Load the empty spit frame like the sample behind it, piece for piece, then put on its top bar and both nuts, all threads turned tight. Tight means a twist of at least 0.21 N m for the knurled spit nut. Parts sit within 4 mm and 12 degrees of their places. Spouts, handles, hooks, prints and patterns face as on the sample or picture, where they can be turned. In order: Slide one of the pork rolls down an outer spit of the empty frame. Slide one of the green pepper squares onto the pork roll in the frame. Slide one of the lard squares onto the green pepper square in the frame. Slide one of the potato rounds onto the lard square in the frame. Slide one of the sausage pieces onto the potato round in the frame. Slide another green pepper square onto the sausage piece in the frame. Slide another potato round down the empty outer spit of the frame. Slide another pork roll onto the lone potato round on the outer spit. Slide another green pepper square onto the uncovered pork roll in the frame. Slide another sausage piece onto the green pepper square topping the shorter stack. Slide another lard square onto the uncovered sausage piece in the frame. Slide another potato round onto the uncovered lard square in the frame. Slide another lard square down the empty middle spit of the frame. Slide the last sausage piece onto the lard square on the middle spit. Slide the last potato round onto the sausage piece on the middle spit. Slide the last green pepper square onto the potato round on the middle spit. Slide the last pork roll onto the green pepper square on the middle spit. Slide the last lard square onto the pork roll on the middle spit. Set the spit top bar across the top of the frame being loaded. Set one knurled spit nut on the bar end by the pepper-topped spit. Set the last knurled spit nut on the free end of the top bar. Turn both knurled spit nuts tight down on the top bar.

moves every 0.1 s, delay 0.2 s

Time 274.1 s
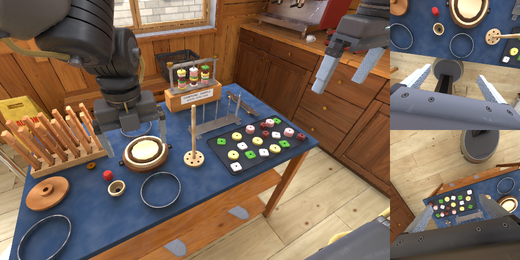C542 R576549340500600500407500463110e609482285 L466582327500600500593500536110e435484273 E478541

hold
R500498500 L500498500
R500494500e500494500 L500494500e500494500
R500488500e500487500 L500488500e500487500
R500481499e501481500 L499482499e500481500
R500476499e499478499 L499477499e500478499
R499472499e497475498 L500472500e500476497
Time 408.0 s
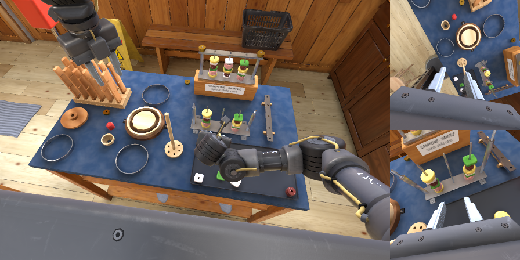C558 R525665339523576561593501464044e584612300 L443589346500600500572500569044e393499314 E507558

R528520450495513502500
R527519452495513502500e518510485
R524516458496511502500e519513481
R517511468497508501500e516511482
R511506480498505500500e511508486
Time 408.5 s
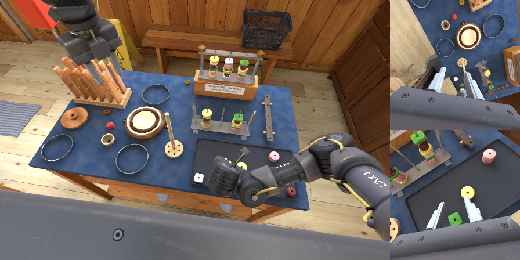C558 R539675314532581549583500444044e593614295 L443589346500600500572500569044e393499315 E507558

R505504491499503500500e506505491
Re502503496
R500501500
hold
hold
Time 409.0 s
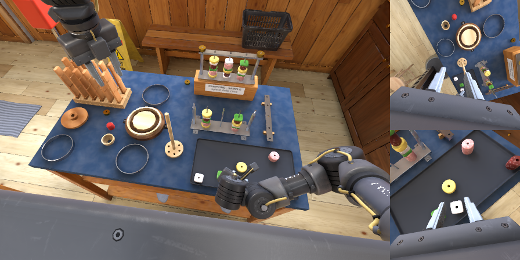C558 R543678306535582545579500439044e596617291 L443589346500600500572500569044e393499315 E507558

R499512500
R498524500
R498527499
R499522500
R500513500
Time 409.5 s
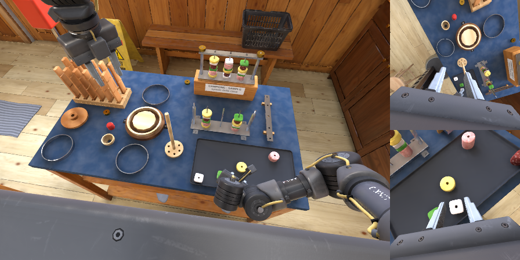C558 R542686306535582545579499439044e595620287 L443589346500600500572500569044e393499315 E507558

hold
hold
R500499500500500500485
hold
R500500500
hold
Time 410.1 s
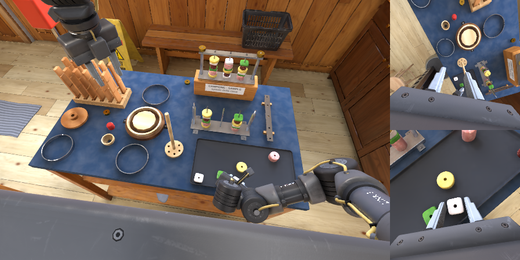C558 R542689306535582545579500439041e594622286 L443589346500600500572500569044e393499315 E507558

R500499500
R500491500
R500480502500500501494
R498470513500497500500e504486514
R495466526500494500500e504486514
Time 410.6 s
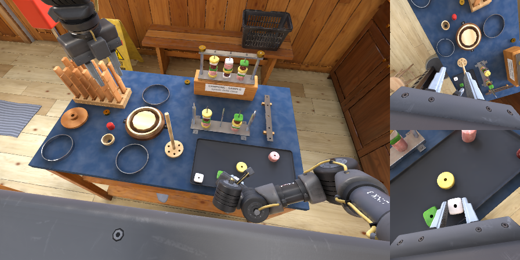C558 R542685307534583545579500439034e595620287 L443589346500600500572500569044e393499315 E507558

R492467538500491500500
R492472544500489500500
R492473547501488500500
R491474546501488500500
R490473547501487500500e494506496
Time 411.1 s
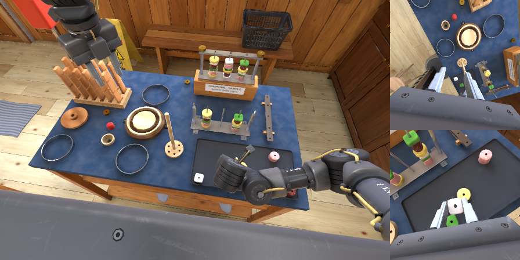C558 R539670323528583548587500451033e598617290 L443589346500600500572500569044e393499315 E507558

R490474546501487500500e488510495
R490473546501488500500e482513494
R490473547501488500500e475515493
R490475548501489500500
R491479548501490500500
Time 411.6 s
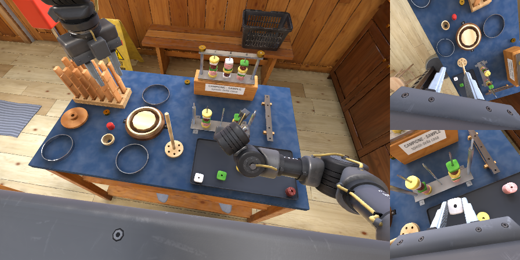C558 R535656347516583553596500471033e590623286 L443589346500600500572500569044e393499315 E507558

R493486546501493500500e460514495
R495493541501496500500e465508497
R497498531e475503501
R498499520
R499501509
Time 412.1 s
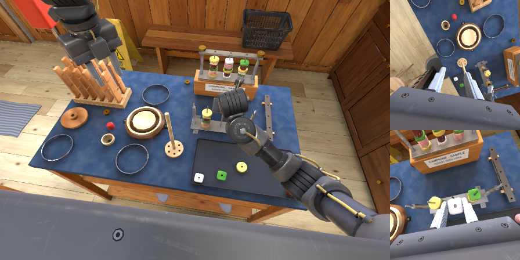C558 R532648370509583555599500483033e572628285 L443589346500600500572500569044e394499315 E507558

R499501502
hold
hold
hold
R500504500
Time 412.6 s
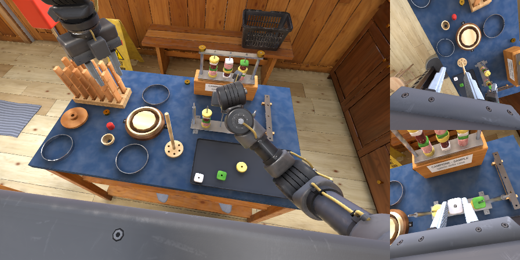C558 R531648374509582556599500484033e570628286 L443589346500600500572500569044e393499315 E507558

R500508500
R500511499
R500512499
R500513499e502504494
R500515500e502504494
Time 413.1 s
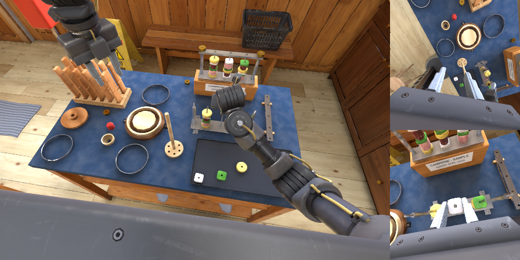C558 R531652374509582556599500484033e569629284 L443589346500600500572500569044e393499315 E507558

R500523500e500505492
R499530499e498506491
R500537499
R500542499
R500544499
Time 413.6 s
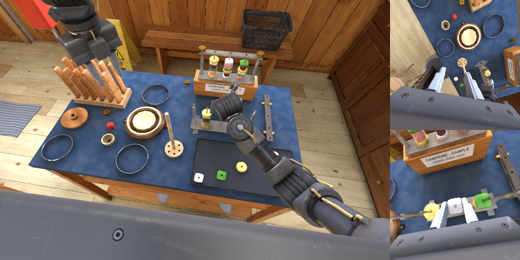C558 R531663374509582556599500483033e570631281 L443589346500600500572500569044e393499315 E507558

R500545499
R500543499
R500539499
R500530499
R499520499
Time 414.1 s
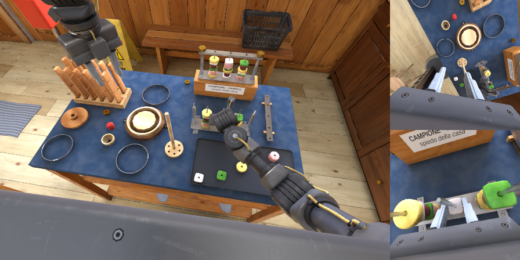C558 R531683374509582556599500483033e567634278 L443589346500600500572500569044e393499315 E507558

R499511499
hold
R500505499
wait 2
R500502499
R500500499499499500510
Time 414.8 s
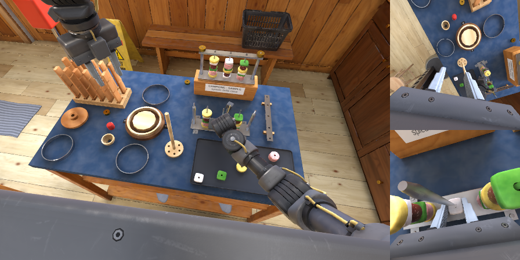C558 R531687374509582557599500483033e566634277 L443589346500600500572500569044e393499315 E507558

R500499499499499500508
hold
hold
R499498499
R498494493e501503495
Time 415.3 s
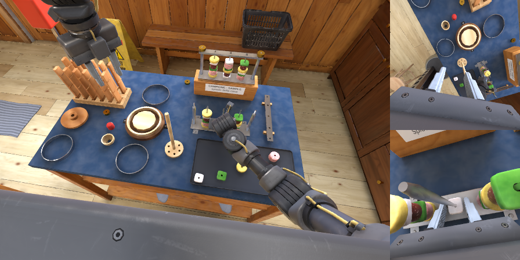C558 R531687373509582556599500484041e567634277 L443589346500600500572500569044e393499315 E507558

R498487484e507505490
R499479471
R502475462
R513481458501500500500
R526490458502501500500
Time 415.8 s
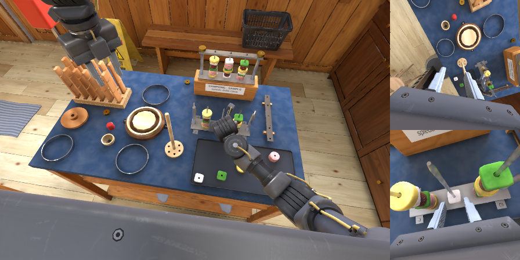C558 R531679363509582556599500484041e574636271 L443589346500600500572500569044e394499315 E507558

R536498460503501499500
R539501462503500499500e551494477
R539502463503500499500
R539501462503500500500
R540500463503500500500
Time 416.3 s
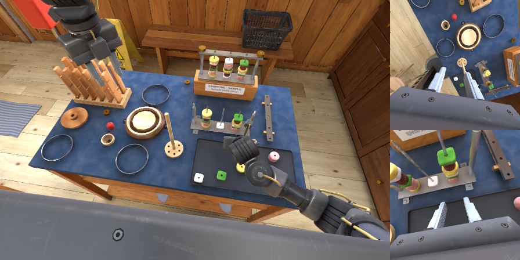C558 R547676342510579560599500484041e600634260 L443589346500600500572500569044e393499315 E507558

R539502462502500499500
R539502463503500499500e540476489
R539501464503500499500
R539501463503500499500
R539501463503501499500
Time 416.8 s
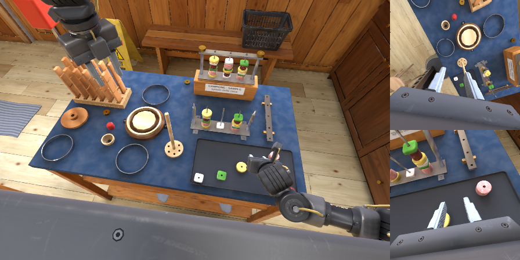C558 R567677322510576564599500484041e623622252 L443589346500600500572500569044e393499315 E507558

R539502462503501499500
R538501463503500499500
R535501467503500500500
R531501470503500500500
R523500478
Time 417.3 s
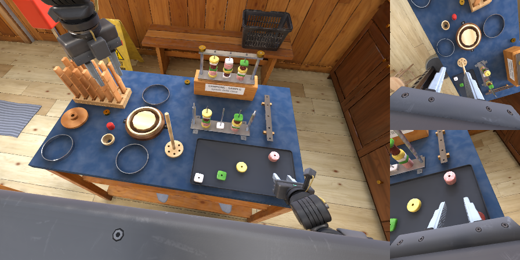C558 R587677303511572568599500484041e637611235 L443589346500600500572500569044e393499315 E507558

R514499486
R506500494
hold
R500502500
hold
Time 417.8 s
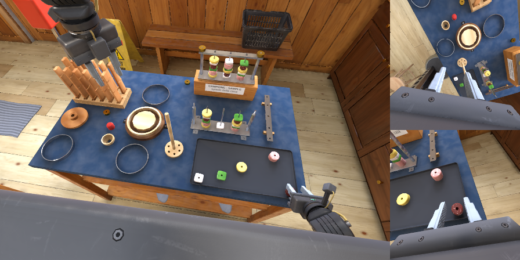C558 R594677296511571570599500484041e642605229 L443589346500600500572500569044e393499315 E507558

R500500500
hold
hold
R500509500
R500518500
R500520500
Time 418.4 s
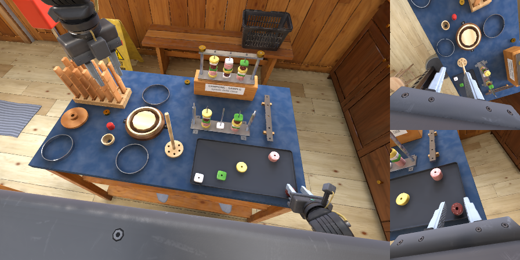C558 R594679296511571569599500484041e642606230 L443589346500600500572500569044e393499315 E507558

R500515500e496506505
R500508500e498503504
Re499501502
hold
R500500500500500500486
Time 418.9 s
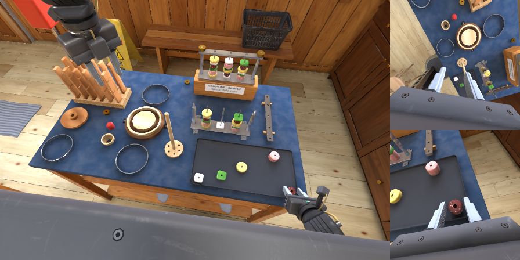C558 R593685296511571569599500484041e640608231 L443589346500600500572500569044e393499315 E507558

hold
hold
hold
R500498500500500499495
R500489500
R498479502500499500500
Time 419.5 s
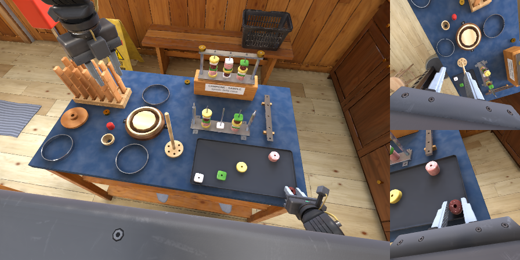C558 R594685296511571569599500484030e640608231 L443589346500600500572500569044e393499315 E507558

R487473513500497500500
R476474527501494500500
R467479537501492500500
R463483541500492501500
R462485542500493500500e489507539
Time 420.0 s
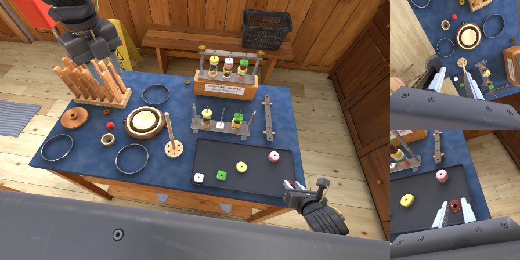C558 R587674304508571570599500490029e639608236 L443589346500600500572500569044e393499315 E507558

R463484541500494500500
R463482540
R464480539
R464478539500501500500
R464478539500503500500e471511536
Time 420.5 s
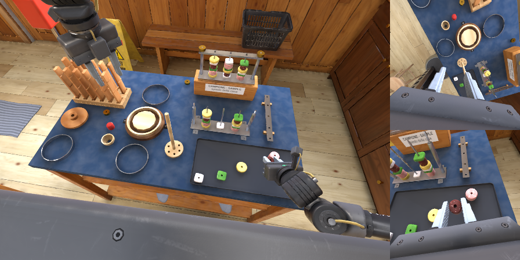C558 R566665327501571571600500499029e631613256 L443589346500600500572500569044e393499315 E507558

R465477538500505500500
R466477537500505500500
R465476537500505501500
R466478537500506501500
R467477540501506500500
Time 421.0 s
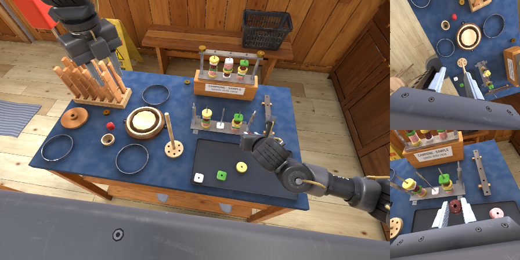C558 R550654345506571570600500492029e611621273 L443589346500600500572500569044e393499315 E507558

R468480541500505500500
R473488541500503500500
R478494539
R486497530
R492499519
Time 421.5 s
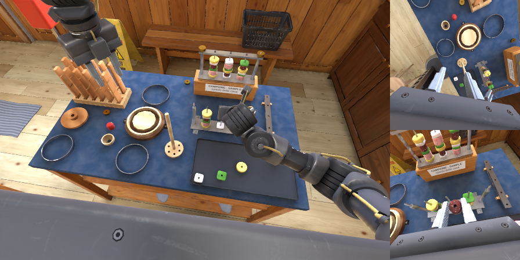C558 R534645367511571569599500484029e588623287 L443589346500600500572500569044e394499314 E507558

R498501509
hold
R501501500
R500501499
hold
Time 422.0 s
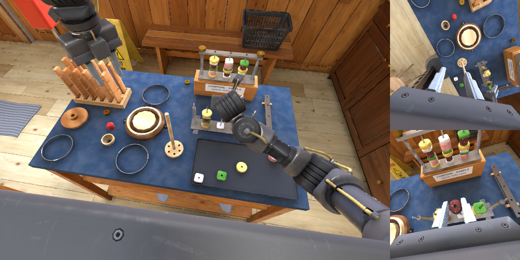C558 R531645374511571570599500484029e583624288 L443589346500600500572500569044e393499315 E507558

hold
hold
R500503500
R500507500
R500510500
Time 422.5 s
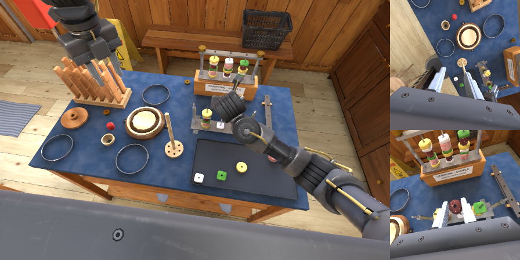C558 R531646374511571570599500484029e583624288 L443589346500600500572500569044e393499315 E507558

R500510500
R500509499
R500508499500500500510
R500506500500500500509
hold
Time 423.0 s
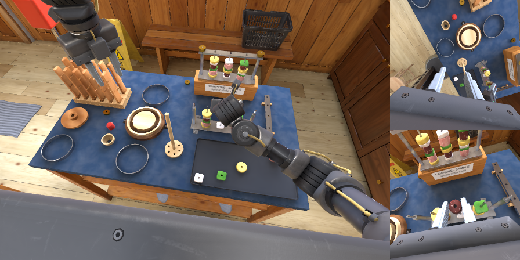C558 R531650374511570570599500484033e583625287 L443589346500600500572500569044e393499315 E507558

R500500500
R500498499
R500489499
R500481500
R501485500
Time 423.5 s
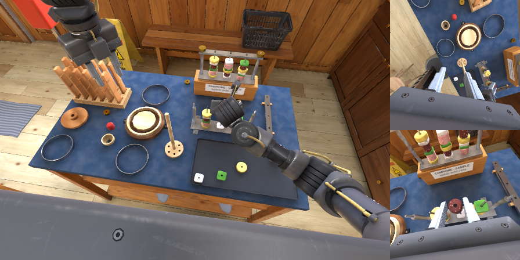C558 R531649374511570570599500484038e583624287 L443589346500600500572500569044e393499315 E507558

R500494500
hold
R500500500500500500475
hold
hold
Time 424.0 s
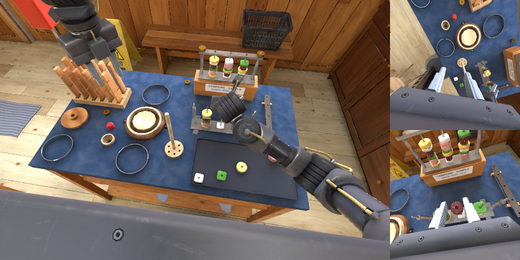C558 R531645374511571570599500484038e583624288 L443589346500600500572500569044e393499315 E507558

hold
R500501500
R500507500
R500515500
R500528499
